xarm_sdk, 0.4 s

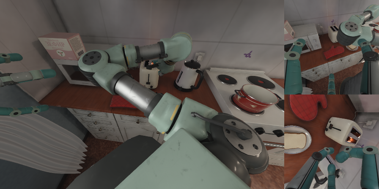R 414 -428 265, 53 -29 -80, 50 -66 57, 10, tips 0 0 147, 17 9 108, -17 10 108. L 401 52 428, 40 -83 -39, -71 -55 43, 142, tips 0 82 147, 71 -41 147, -71 -41 147. Camera 90 -48 575, 55 -42 -72, -60 -80 0
right.set_servo_cartesian([414.5, -427.7, 265.2, 144.6, -11.8, 45.5])
right.set_gripper_position(59)
right.move_thumb(0.0, -0.3, 146.8)
right.move_index(16.6, 9.5, 108.5)
right.move_middle(-16.8, 9.6, 108.1)
left.set_servo_cartesian([400.5, 51.9, 427.6, 131.8, -54.3, -10.3])
left.set_gripper_position(850)
left.move_thumb(0.0, 82.0, 146.6)
left.move_index(71.1, -41.1, 146.5)
left.move_middle(-71.1, -41.1, 146.5)

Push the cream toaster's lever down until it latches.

right.set_servo_cartesian([414.5, -427.8, 265.0, 144.6, -11.8, 45.5])
right.set_gripper_position(553)
right.move_thumb(0.0, -60.7, 152.7)
right.move_index(56.9, 32.7, 147.9)
right.move_middle(-57.2, 32.9, 148.1)
left.set_servo_cartesian([400.2, 51.9, 427.8, 131.9, -54.4, -10.4])
